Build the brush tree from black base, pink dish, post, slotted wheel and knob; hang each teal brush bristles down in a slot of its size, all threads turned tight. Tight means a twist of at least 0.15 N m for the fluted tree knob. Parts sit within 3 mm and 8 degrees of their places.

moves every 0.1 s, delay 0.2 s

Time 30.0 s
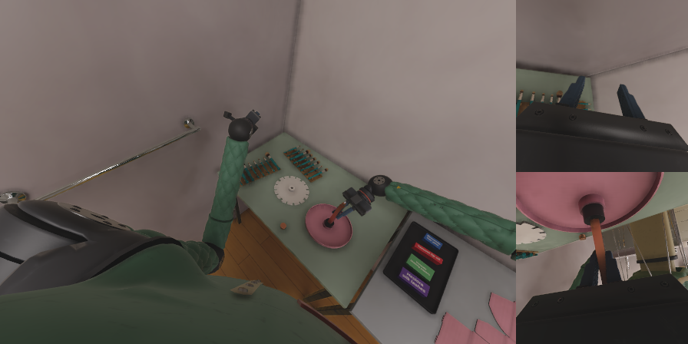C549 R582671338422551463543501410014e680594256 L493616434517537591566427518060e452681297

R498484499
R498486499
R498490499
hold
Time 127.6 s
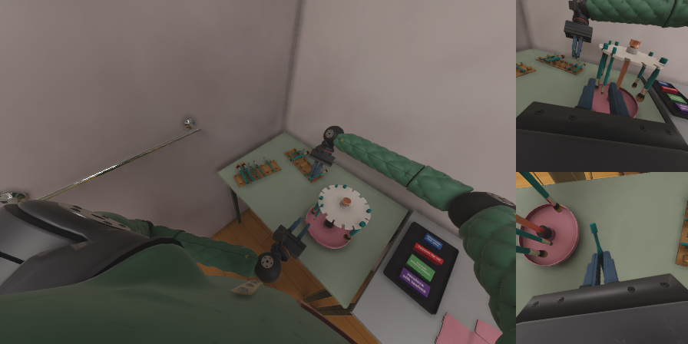C549 R573669386456577453427499568008e654605295 L546659325567507574574500432025e387661311

R551489465491529515500
R550490465493529516500
R546491463495529517500
R544492458497530517500e527500415
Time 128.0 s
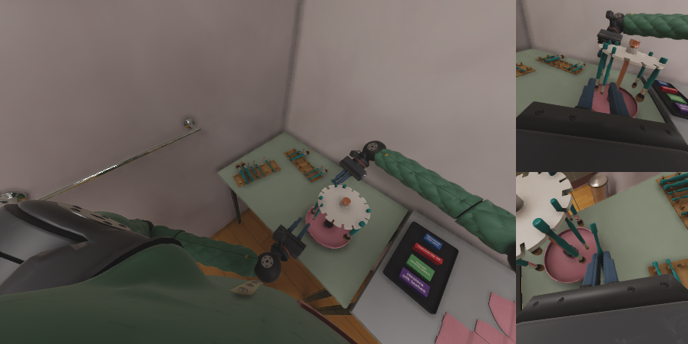C549 R597664370421556474468499595008e671608264 L546659326567507574574501432025e386661311

R535492453499529517500
R527493449500529517500
R514494448502528516500e514479417
R505495446504528516500e514464425
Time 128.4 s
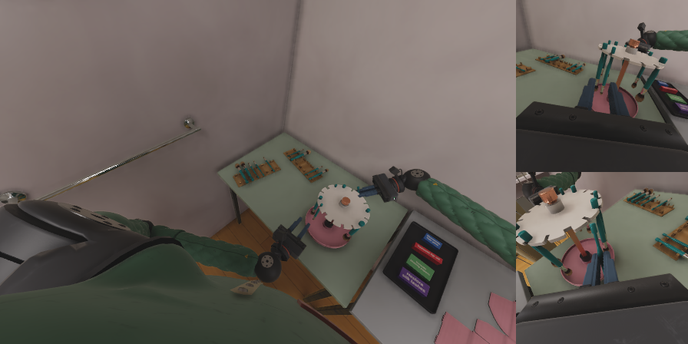C549 R613661352406534510510499599008e682606226 L546659326567507574574501432025e386661312

R493495451505526514500e510463440
R483498457506524513500e504474452
R477498463506522511500e499484462
R477499471505519509500e496495471
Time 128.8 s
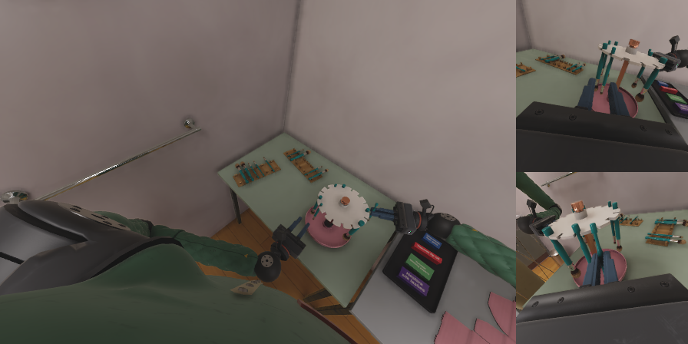C549 R613659333411515543544499590008e687591198 L546659327567507574574501432025e386661313

R480498478505515507500
R487498488503508505500 L499499499
R494498495501503502500
Re498505498
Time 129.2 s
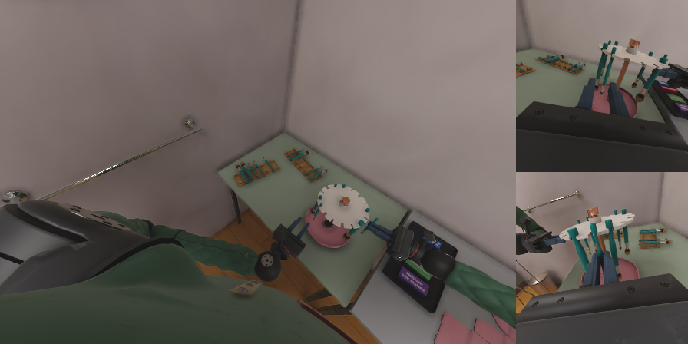C549 R605659322424501565565500576008e686590188 L546659327567507574574501432025e386661313

R499499500501500500500
hold
hold
hold
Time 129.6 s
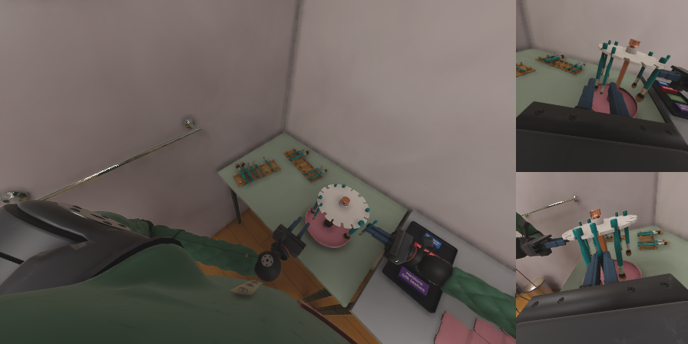C549 R604659322425500566566500575008e685591187 L546659327567507574574501432025e386661312

hold
R498498500 L498499500
R497498500 L497499500
R497498500
hold
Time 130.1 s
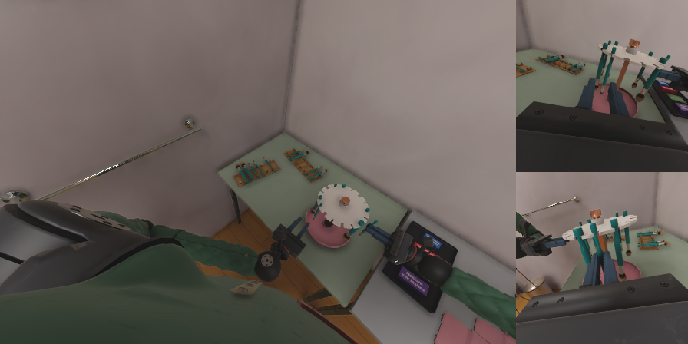C549 R604659322425500566566500575008e685591187 L546659327567507574574501432025e386661313

hold
R495499504
R491499509
R489499510
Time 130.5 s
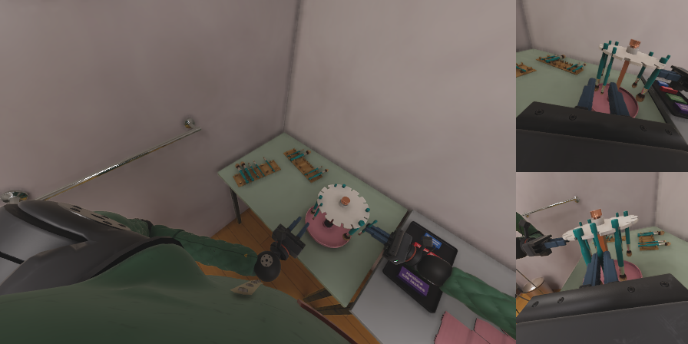C549 R603659323425500566566500575008e685592188 L546659327567507574574501432025e386661313

R489500508
R490500506
R492500505
R494500502
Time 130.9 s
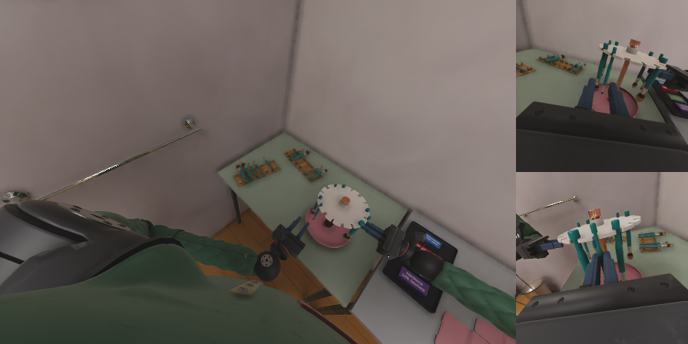C549 R599659327425500566566500575008e684596190 L546659327567507574574501432025e386661312

R496500499
R498500498
R499501499500500500507
hold
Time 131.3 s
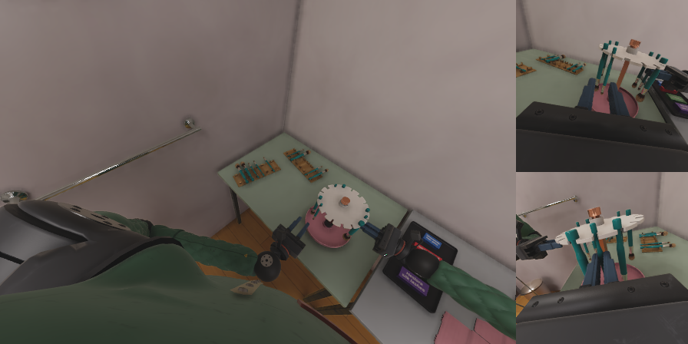C549 R598660327425500566566500575008e684597191 L546659327567507574574501432025e386661312

hold
hold
R500499498 L497499501500500501500
R506499493 L490500511496496504500
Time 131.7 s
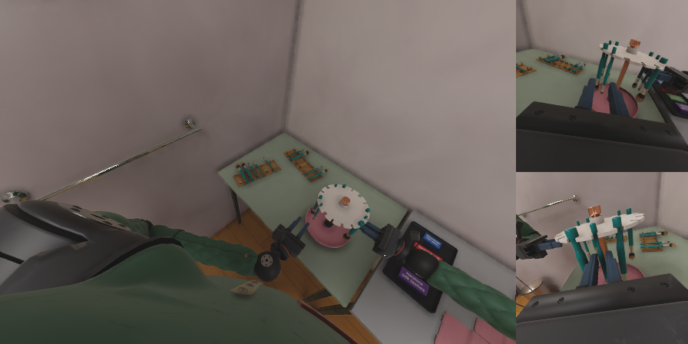C549 R598660327425500566566500575015e684597191 L546659327567507574574501432025e386661312

R512499484 L481500523491490507500e499497506
R510499469 L470502538485484510500e499495509
R502499457 L462504548480480513500e501495511
R493500448 L456507554476478514500e502495513
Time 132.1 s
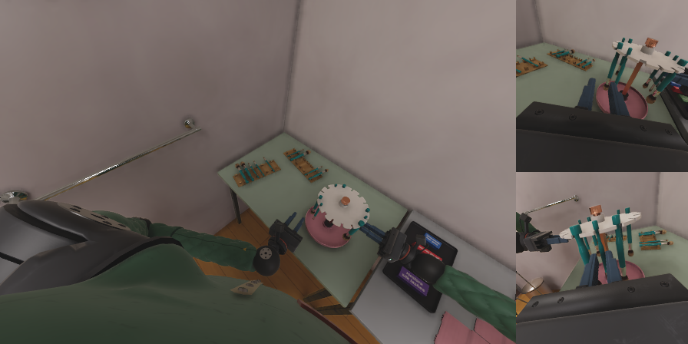C549 R602661317425500566566500575015e684592186 L536660339552527581584500446025e384659314

R487500446 L456509554475477512500e505495515
R484501446 L456512554475477510500e506495515
R485501450500500500503 L457513553474478508500e505495514
R488501460 L458516551474478505500e505496512
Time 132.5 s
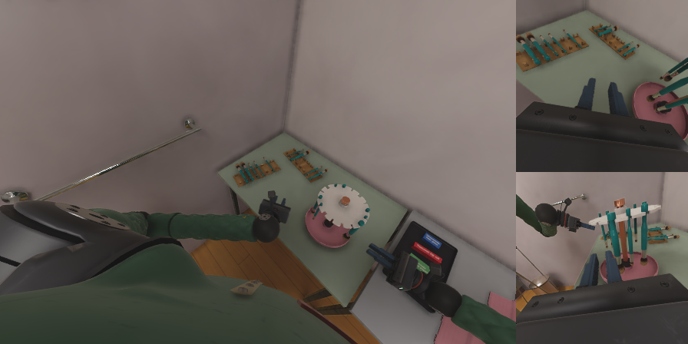C549 R598661298425500566566500575015e685580177 L520664360523559577596500472025e384656320

R491500471 L459517551474478503500e505497510
R495499485 L460519549475478501500e505499507
L462519547476479499500e506500505
L462521546476480497500e506501504
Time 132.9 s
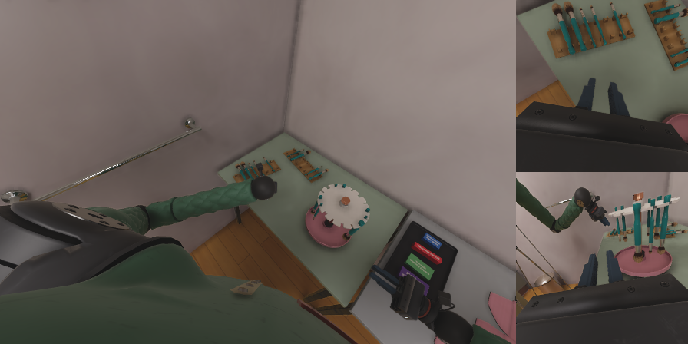C549 R595662285425500566566500575018e685574173 L501673383497587549600499507025e384654324

L462523547476480496500e507502504
L463525545477481494500
L467523541480482493500
L474519532485486494500
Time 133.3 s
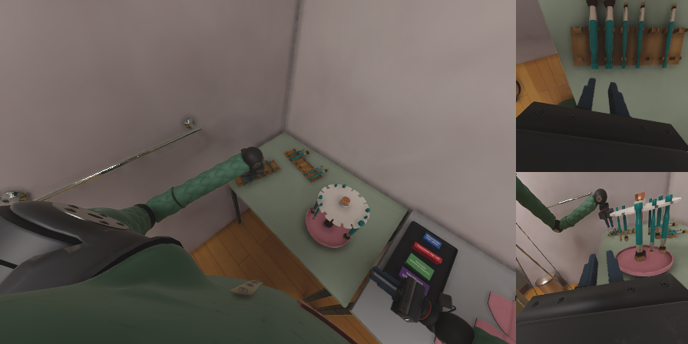C549 R595662285425500566566500575018e685574173 L487682401494598518595500532025e386655324

L481513523490490495500
L489507512494495497500
L496502504498498499500
hold
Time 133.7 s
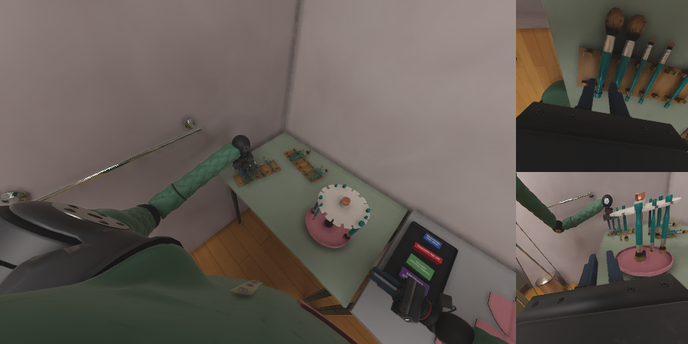C549 R595662284425500566566500575018e685574172 L479689411500600500588500547025e389656324

hold
hold
hold
L498503501
L498507502
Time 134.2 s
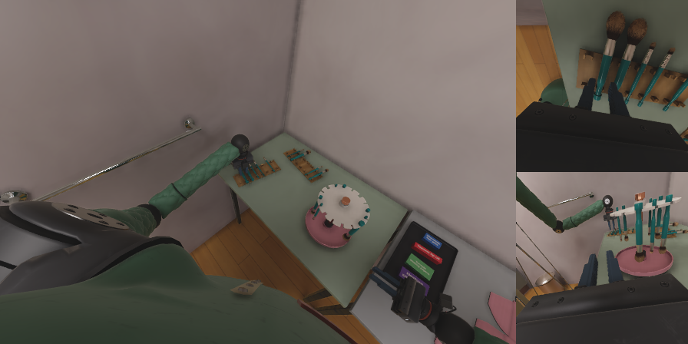C549 R595662284425500566566500575018e685574172 L479689411500600500588500547025e389656325

L498511502
L499512501
L498512501
L498511501
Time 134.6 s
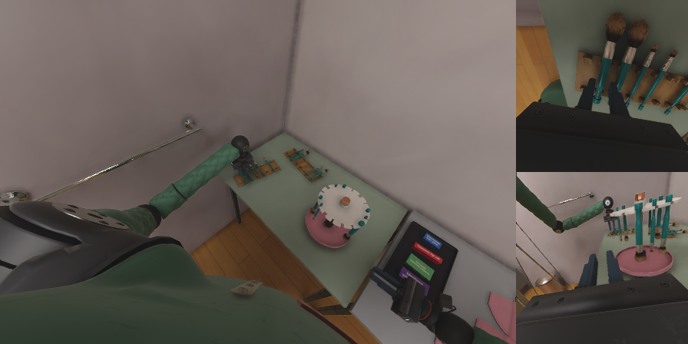C549 R595662284425500566566500575018e685574172 L479694412500600500588500547025e390657324

L498508501
L499505500500500500487
hold
hold
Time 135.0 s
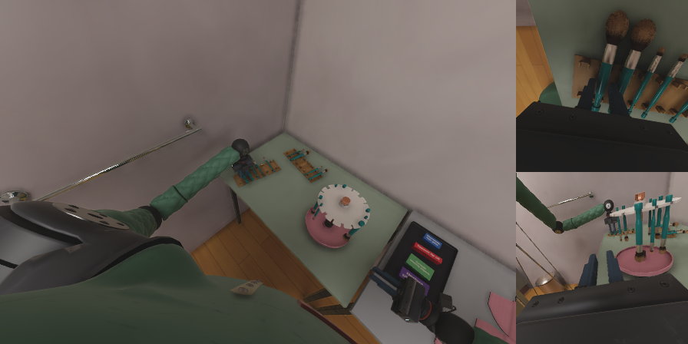C549 R595662284425500566566500575018e685574172 L478697413500600500588500547025e390658323

hold
R500499501500499499500 L498497500
R504499511499496498500 L499486499500499500496
R510499523498493496500 L502474496499498499500
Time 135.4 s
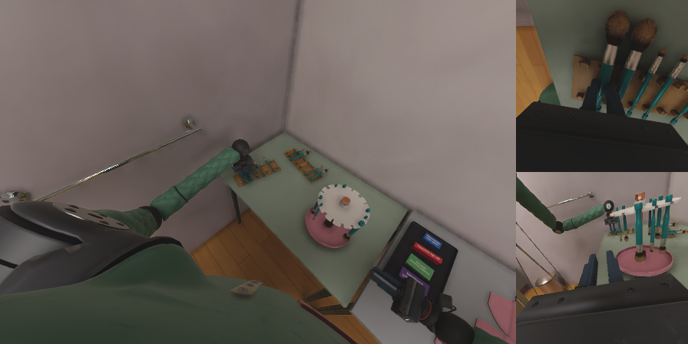C549 R595662284425500566566500575018e685574173 L478698413500600500588500547016e390658323

R516499536496489495500 L513469484494494496500e503495511
R520499544495486494500 L525468471488489492500e498489516
R521499548495485492500 L532470464484485489500e494485517
R522499548496485492500 L535473460483484487500e491486514
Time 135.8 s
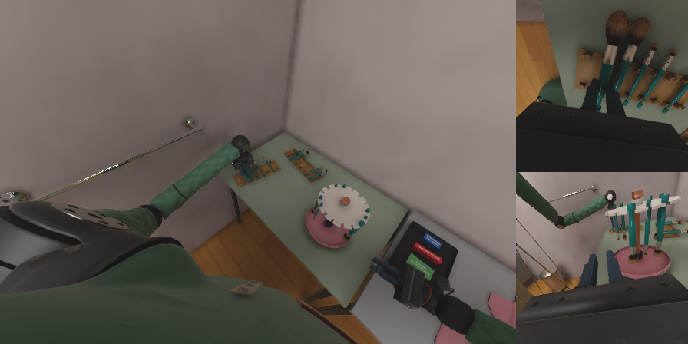C549 R600662296417506556556500583018e686579179 L482688408504600495585499553016e390655327

R521499548496484492500e502530540 L537476456483483485500e498499501
R520499551496483491500e499536547 L540475453483481483500e510518482
R518500555497482489500e498536557 L543476450483480481500
R513500558497482489500 L545477449484480479500
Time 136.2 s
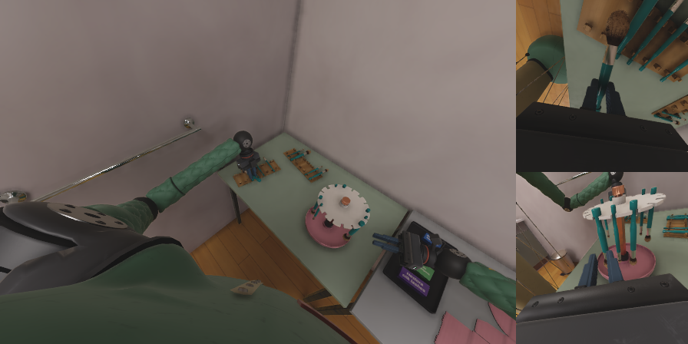C549 R611662320407521531532499595018e687590194 L500675389531591474567499575016e388655325

R506499562498481489500 L546479448485480477500
R495500562499480488500 L546481449487479476500
R484500561499479487500 L545482449489479475500
R472501556500479487500 L545484449491479475500
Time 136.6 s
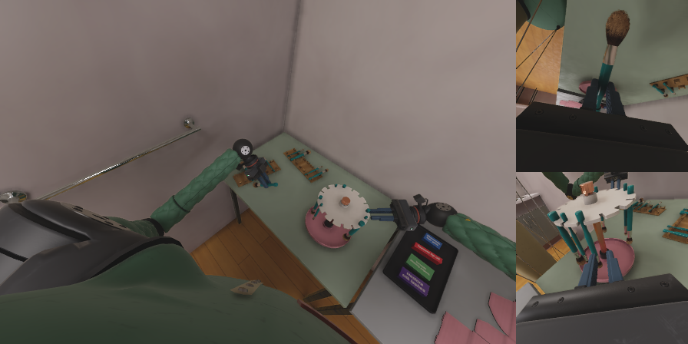C549 R614663342406535507508499600018e684602225 L517668370561573470545499589016e396670303

R462501549502480488500 L544486451493479475500e539529406
R452501543503479488500 L545488450495479474500e546523395
R447502536504479488500 L543490451497480474500e548512391
R445503531505479488500 L541492454499480475500
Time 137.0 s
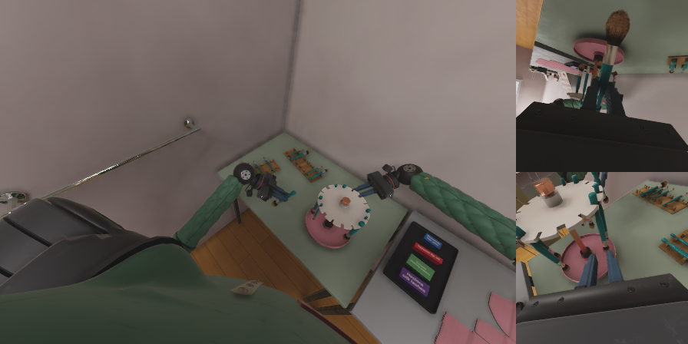C549 R599664367418553477473499596018e674606260 L540661346592538490511500599016e412682261

R443503530505479488500 L538494457501481477500
R440503530506478488500 L531495464502485481500
R442505528507478489500 L520497476501490487500
R440506529509477490500 L510499488501495493500
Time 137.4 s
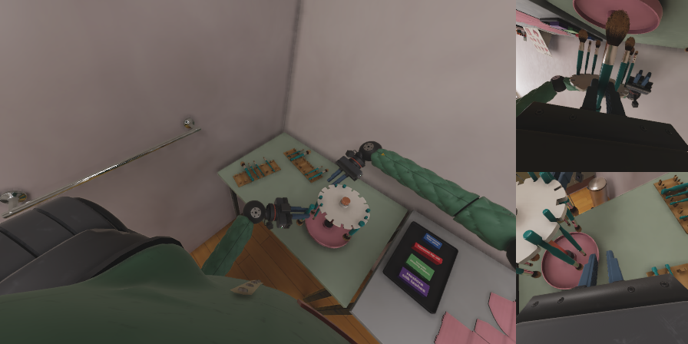C549 R575666381439567459444500583018e659605290 L556659330599506515485499599016e429679221

R442506528509477490500
R441506528511476491500 L499499499500500500500
R441508528512476491500
R444509527513476493500
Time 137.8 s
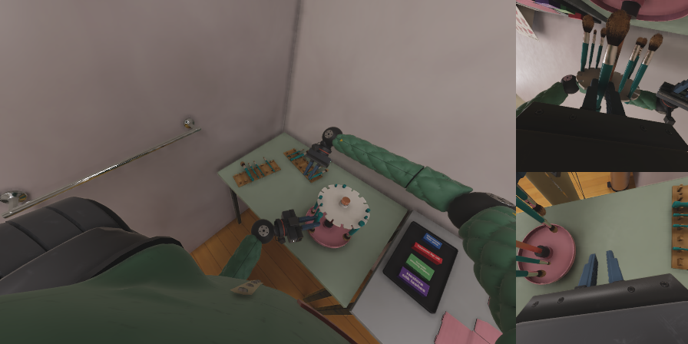C549 R550669393465580452419499558018e636602314 L559659326598500520480500598016e432678214

R443509527514474494500
R443512528515473495500
R442514529517472496500
R442517529518470498500
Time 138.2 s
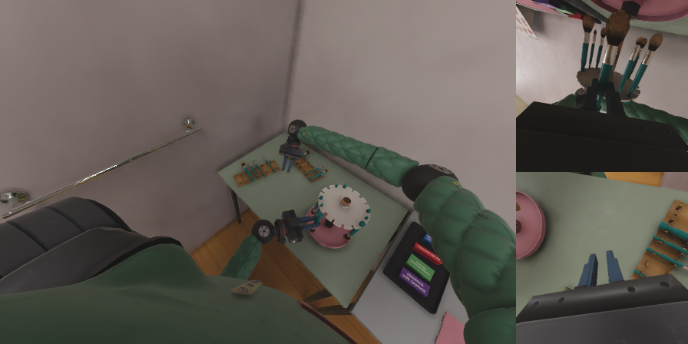C549 R527674405490591460403499524018e611597332 L559659326598500520480500598016e432677214

R445519528519469500500e444504517
R452522525519469502500
R460523520517471504500
R471518514514476504500
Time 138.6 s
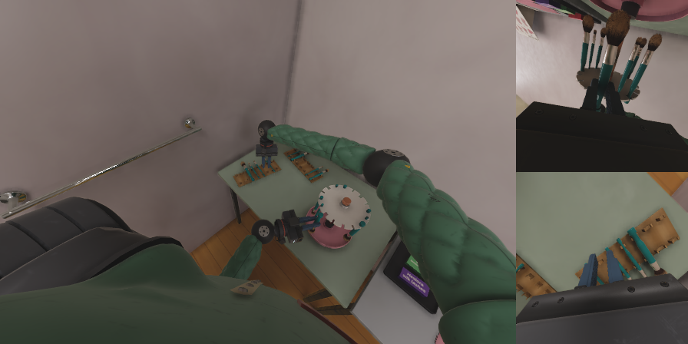C549 R505681416503598481401500483018e589597339 L560659326598500520480500598016e433677214

R482513509510483504500
R492507504505491503500
hold
R500499499501500501500
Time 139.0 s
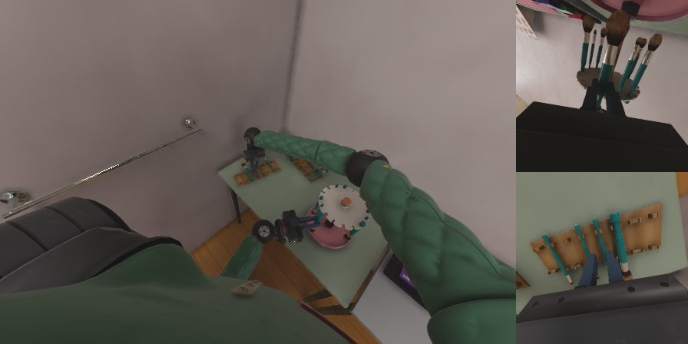C549 R494689421501600499412500453018e583599340 L560659326598500520480500598016e433678214

hold
hold
hold
hold
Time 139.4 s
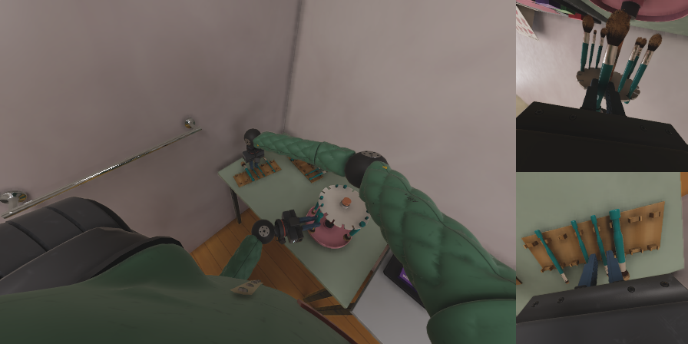C549 R494689422500600500412500453018e583599340 L560659326598500520480500598016e433677214

hold
R503498498 L502499498
L503499497
R502498498
hold
L500499499
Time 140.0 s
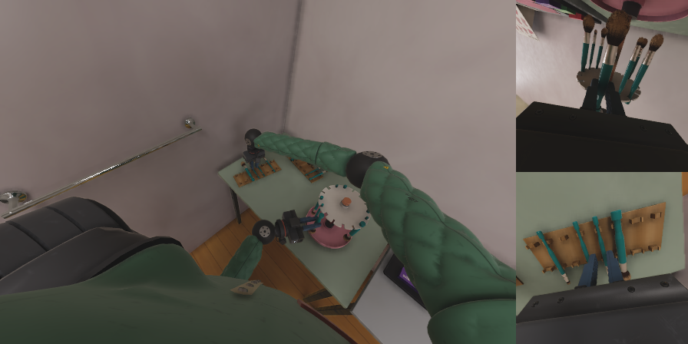C549 R494689421500600500412500453018e584599340 L560659326598500520480500598016e433677214

hold
R500501497 L503499501
R500505496500499500500 L507499504
R500509495 L510500505
R501511496 L511500505
R501512497 L510500504
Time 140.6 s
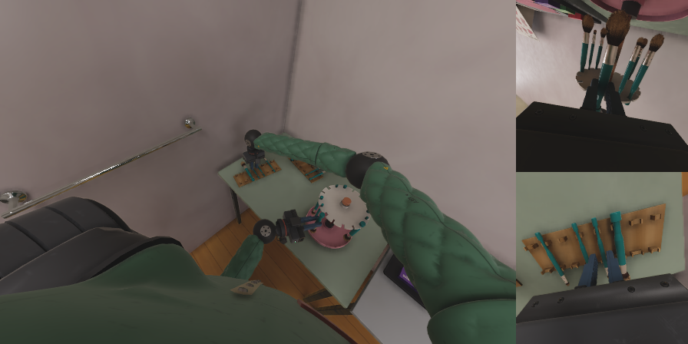C549 R494691421500600500412500452018e584601339 L562659327598500520480500598016e436678216

R501511498 L509500502e500506516
R500508498 L506501500e492506519
R500504498501500500489 L502502500500500499510e488504517
L500502499500500499507e492503512
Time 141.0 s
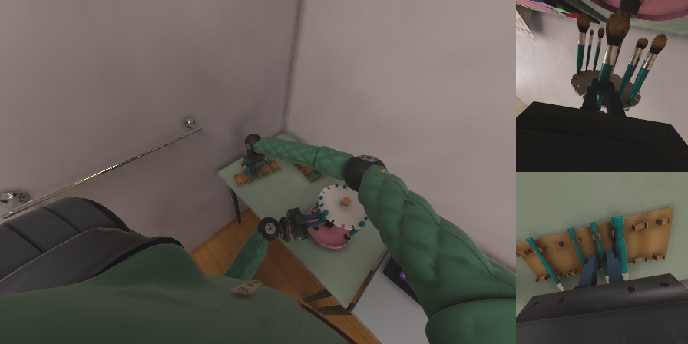C549 R494697420500600500412500452018e582603338 L566659329598500520480500598016e435680220

R501499498500500500500
hold
R501497499 L500499498
R501487499 L490499497
